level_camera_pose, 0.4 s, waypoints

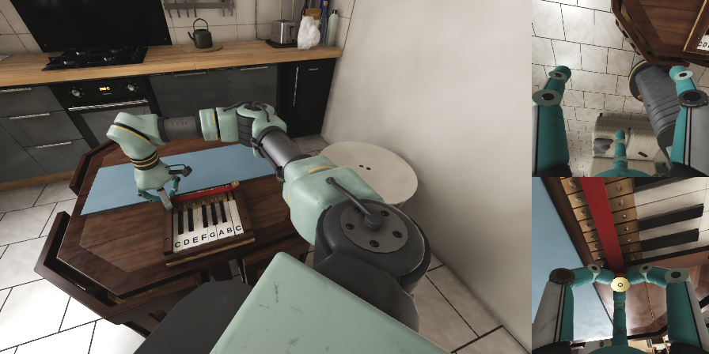R -298 485 409, 0 100 0, -42 0 -91, 18, tips 0 -18 131, 15 8 131, -15 7 132. L -489 212 81, 0 100 0, 56 0 83, 142, tips 0 82 147, 71 -41 147, -71 -41 147. Base. Head -56 43. Camera 1293, 0 68 73, 100 0 0
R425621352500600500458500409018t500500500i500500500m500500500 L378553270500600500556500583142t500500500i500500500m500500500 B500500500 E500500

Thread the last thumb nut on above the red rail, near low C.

R425621353500600500402500482003t500507496i490492493m511494493
